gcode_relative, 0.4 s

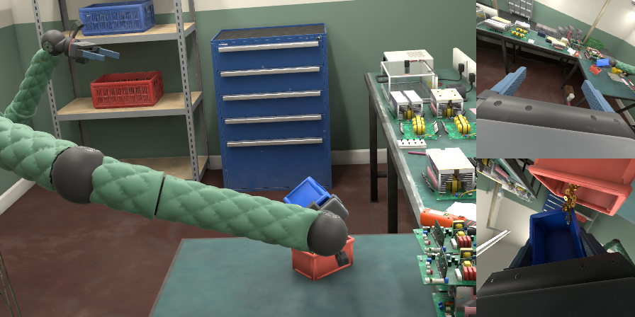R 644 -952 148, 65 73 -20, -67 43 -61, 82. L 684 80 417, 57 -78 -27, -79 -61 11, 110. Camera -328 -1942 761, 57 76 -32, 78 -62 -8

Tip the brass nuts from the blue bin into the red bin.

T1 G91 G1 X-0.6 Y-9.1 Z-6.4 A7.2 B-0.4 C0.0 S71.9
T2 G91 G1 X0.0 Y-0.1 Z0.0
